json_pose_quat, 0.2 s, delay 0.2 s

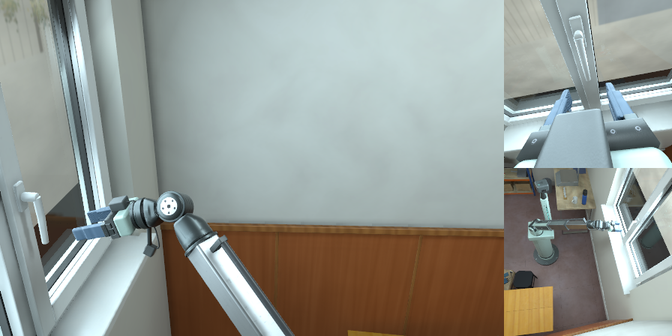R 546 864 1551, 1 96 -27, 100 -1 -1, 66. Camera -317 407 2099, 91 8 -41, 9 -100 0
{"arm": {"position": [0.546, 0.864, 1.551], "rotation": [0.428, -0.567, -0.557, -0.429], "gripper": 0.066}}

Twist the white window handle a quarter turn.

{"arm": {"position": [0.543, 0.871, 1.554], "rotation": [0.430, -0.561, -0.561, -0.431]}}
